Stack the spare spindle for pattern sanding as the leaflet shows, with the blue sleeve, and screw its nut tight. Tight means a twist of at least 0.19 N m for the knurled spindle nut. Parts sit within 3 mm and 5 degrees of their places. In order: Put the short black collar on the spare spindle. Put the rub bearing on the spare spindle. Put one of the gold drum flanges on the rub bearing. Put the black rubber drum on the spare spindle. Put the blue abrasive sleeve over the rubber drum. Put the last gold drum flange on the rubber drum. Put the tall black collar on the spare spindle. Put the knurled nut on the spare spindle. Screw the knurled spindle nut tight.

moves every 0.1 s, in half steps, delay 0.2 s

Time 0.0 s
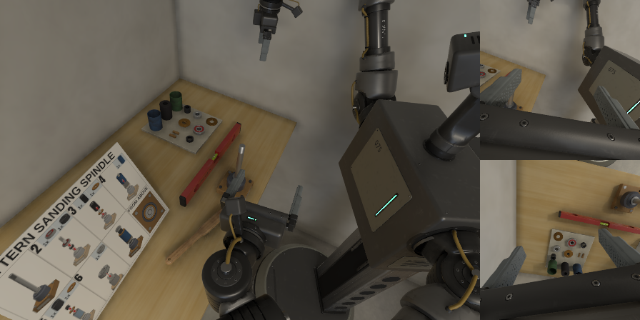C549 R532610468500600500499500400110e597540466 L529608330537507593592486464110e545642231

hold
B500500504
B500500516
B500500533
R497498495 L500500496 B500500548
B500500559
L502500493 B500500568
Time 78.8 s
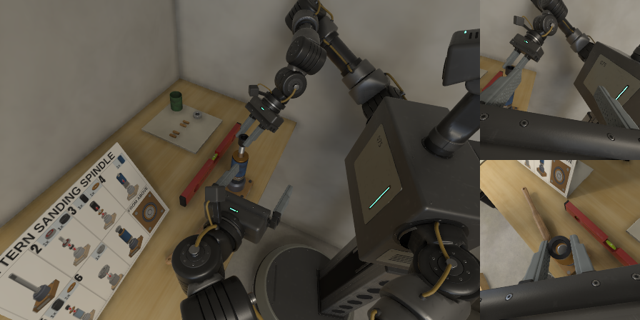C549 R519644391447577465446501584031e563581475 L526608332550507586586485451110e534640235

R503530501
R503540501
R500542500
R500540500
R500530500
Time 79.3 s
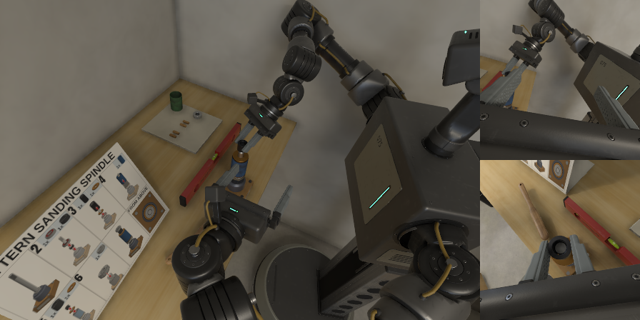C549 R519651391447577465446500584031e560586475 L526608332550507586586485451110e534640235

R503520501e496508498
hold
hold
R500500500
hold
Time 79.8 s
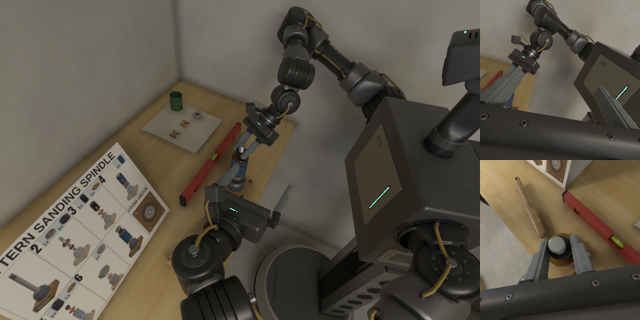C549 R519658391447577465446500584031e558590475 L525608332550507586586485451110e534640235

hold
R500500500500500500515
hold
hold
hold
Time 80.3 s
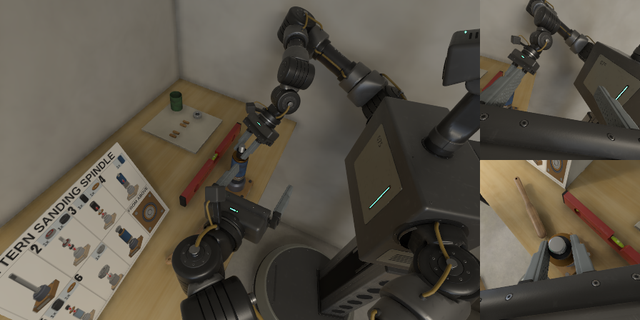C549 R519658391447577465446501584039e558590475 L526608332550507586586485451110e534640235

R503492501
R506478501
R508454509
R511428519
R501434540500508500500
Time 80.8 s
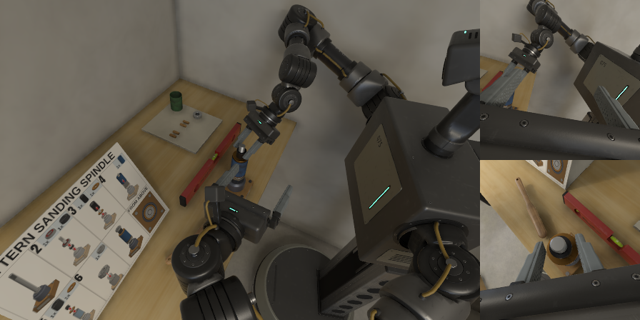C549 R519655392447577465445501584046e559589475 L525608332550507586586485451110e534640235

R481476564502522499500
R460516583502532499503
R450538593501536497500e516528530
R448546594499536498504e516534530
R449548596500536500500e514536527
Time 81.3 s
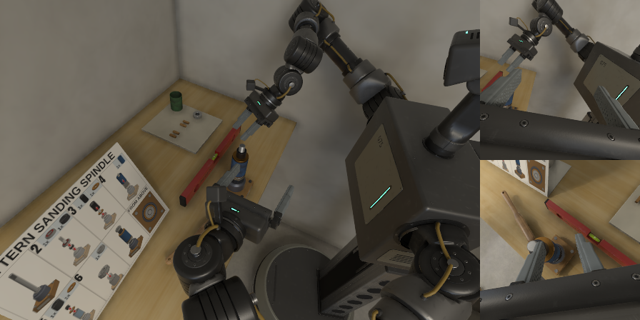C549 R515648406443578474459500591047e567584482 L526608332550507586586485451110e534640235

R450548597500538500500
R450546597502538499500
R449546596502536499503
R451548594502536499500
R452548596500536500500
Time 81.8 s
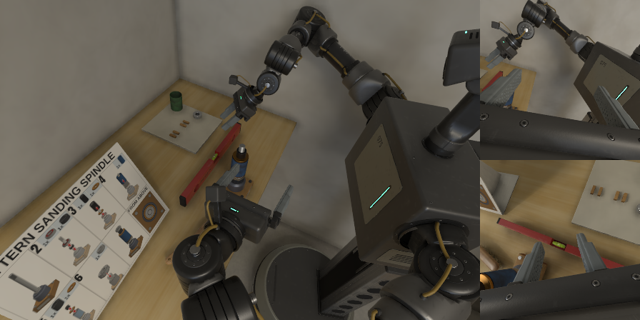C549 R503660430439579493490501599053e570593488 L526608332550507586586485451110e534640235

R452546596500536500500
R451546594500536500503e493524500
R451546594502538499500
R452546593502536499500
R452546593502536499500
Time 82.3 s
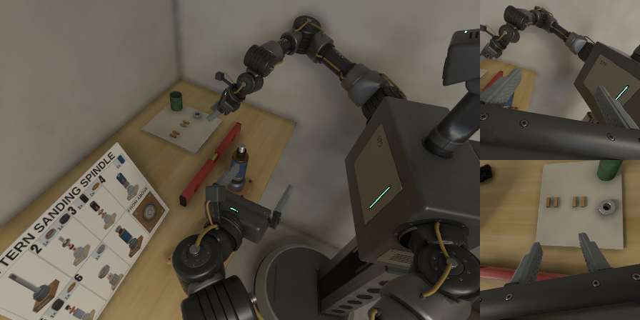C549 R490672454441580512521501598056e570602491 L526608332550507586586485451110e534640235

R452548593500534500500
R452548593500532500500
R456550588500530500503
R462550575500532500500
R472544555501528502500
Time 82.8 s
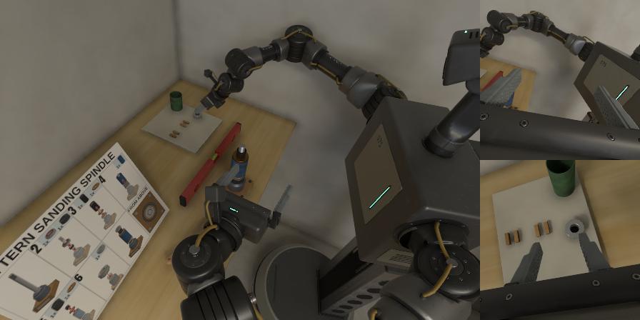C549 R479684478448581529549500587056e566609488 L526608332550507586586485451110e534640235

R485530527503522501500
R496514508503512501500
R500504500500506500500
hold
hold
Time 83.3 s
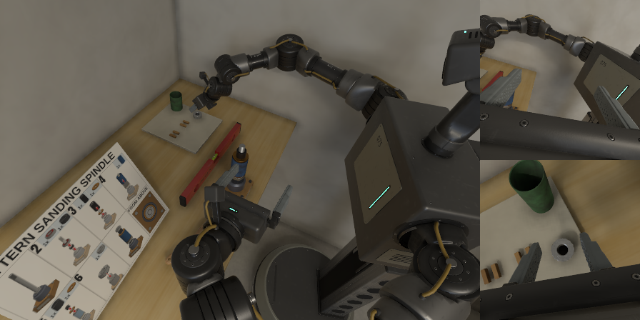C549 R474692488455580539564499576059e560615483 L525608332550507586586485451110e534640235

hold
R499510498
R499522498
R499538498
R499548498
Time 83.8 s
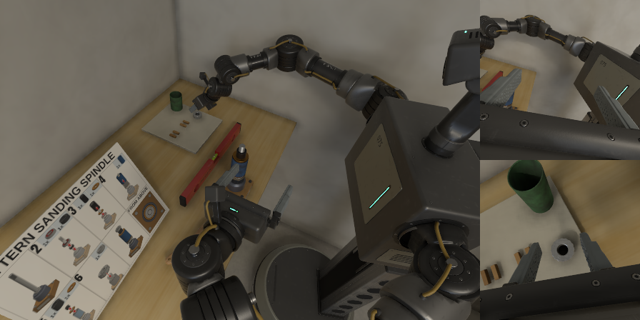C549 R474694488455581539565500576059e559616482 L526608332550507586586485451110e534640235

R500542500e493516490
R500528500e495510493
R499510498
hold
hold
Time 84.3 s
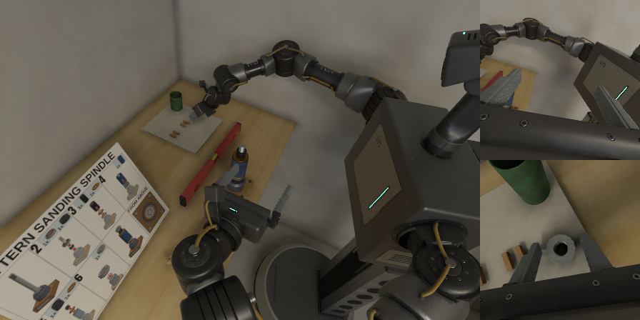C549 R473703488455581539565500576059e558620481 L525608332550507586586485451110e534640235

R500500500500500500466
hold
hold
hold
hold
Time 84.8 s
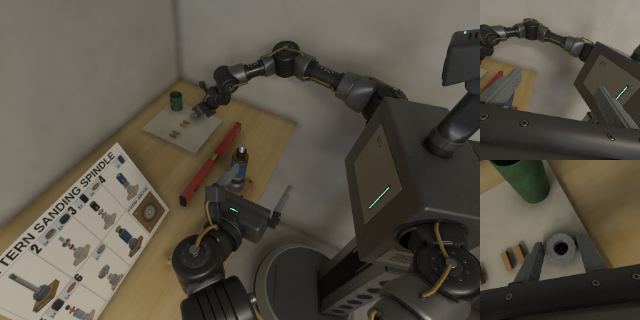C549 R474703488455581539565500576042e558621481 L525608332550507586586485451110e534640235

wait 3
R500484500500498500500
R501468497500494500500
R506444484500484500500
R515430465500472500500
R526422443500468500500
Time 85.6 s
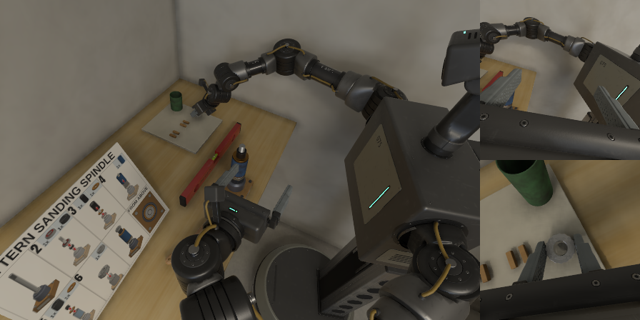C549 R473699487454581537563500578041e558619481 L525608332550507586586485451110e534640235

R536424422500466500500
R542432408500466500500
R544438405500466500500
R544440402499466498500e518458509
R546440401499466498500e511456502
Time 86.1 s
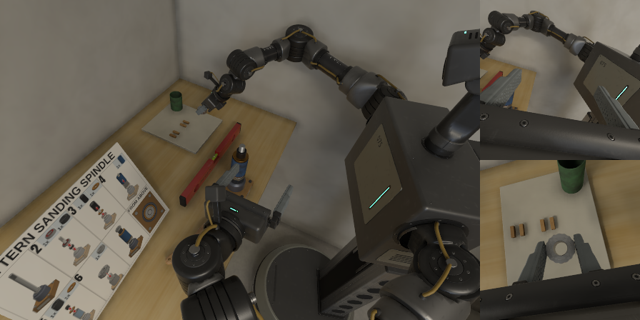C549 R481681470445580523538500592041e566609489 L526608332550507586586485451110e534640235

R546442401499464498500e509458499
R548442400500464500500
R548442400500464500500
R548440400500464500500
R549442401499464498500
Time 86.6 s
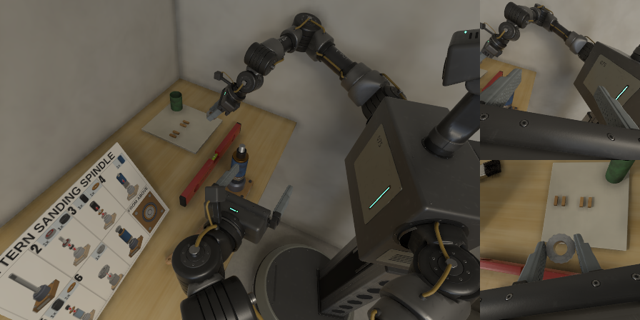C549 R493666445440580506509500600041e569599489 L526608332550507586586485451110e534640235

R548442400499464498500
R549442398499464498500e492452474
R549440398500464500500e491448470
R549444398500464500500e490452468
R551452397500464500500e487458463
